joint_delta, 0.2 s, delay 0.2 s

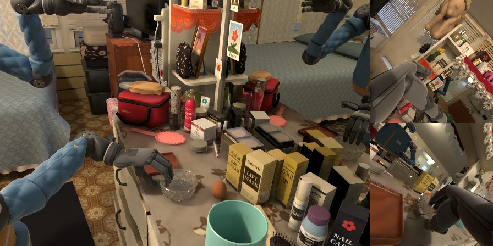R joints 37 29 -57 97 -29 -82 85, 602 -251 858, 49 -29 -82, 71 -41 57, 33, tips 17 22 123, 26 72 125, 6 72 124, -15 72 121. L joints 49 14 -22 141 3 -91 116, 512 121 1289, 68 -73 0, -73 -68 3, 96, tips 17 13 122, 29 -106 124, 6 -107 125, -18 -107 121. Torso joints 369. Camera 412 -878 1369, 34 82 -45, 93 -36 4

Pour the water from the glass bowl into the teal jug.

R500500500500500500500489t500506500i499493500m500496500r500493500
